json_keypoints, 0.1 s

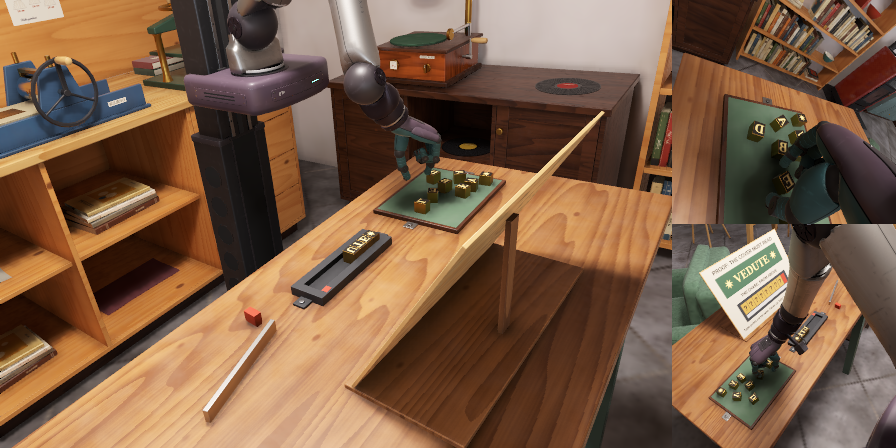R 502 -17 70, 0 0 -100, 51 86 0, 20, tips 15 23 124, 15 72 126, 6 43 74, -10 40 66, -22 39 59. Base. Camera 1025 -912 528, -57 67 -48, 79 61 -9
{"arm": {"points": [501.8, -16.3, 190.3, 491.7, -33.6, 70.3, 511.9, 0.4, 70.3], "thumb": [14.7, 22.9, 124.3], "index": [15.0, 71.7, 125.9], "middle": [6.5, 43.1, 74.3], "ring": [-9.9, 40.3, 66.1], "little": [-21.5, 39.2, 59.4]}, "base": [0.0, 0.0, 0.000]}

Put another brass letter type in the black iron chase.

{"arm": {"points": [496.6, 48.1, 190.2, 491.0, 28.8, 70.3, 502.0, 66.9, 70.1], "thumb": [14.8, 23.0, 124.4], "index": [14.9, 71.3, 125.8], "middle": [6.4, 43.1, 74.2], "ring": [-9.9, 40.3, 66.2], "little": [-21.1, 39.1, 59.5]}}
